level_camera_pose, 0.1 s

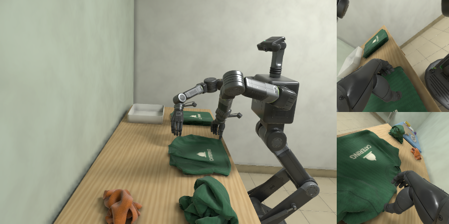R 99 595 1523, 0 100 -3, -8 -3 -100, 62, tips 15 8 125, 21 86 125, 4 86 125, -13 86 122, -28 88 109. L 352 596 1497, 0 100 2, -1 2 -100, 62, tips 15 -8 125, 21 -85 125, 4 -85 125, -12 -86 122, -27 -88 109. Base. Camera 678, 1 29 96, 100 -5 0
R525649631500600497492497400062t500500500i500500500m500500500r500500500l500500500 L588649624500600502499502400062t500500500i500500500m500500500r500500500l500500500 B500500500

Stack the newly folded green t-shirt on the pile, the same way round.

R525656631500600498492497400063l500501500 L588656624500600502499502400064l500499500
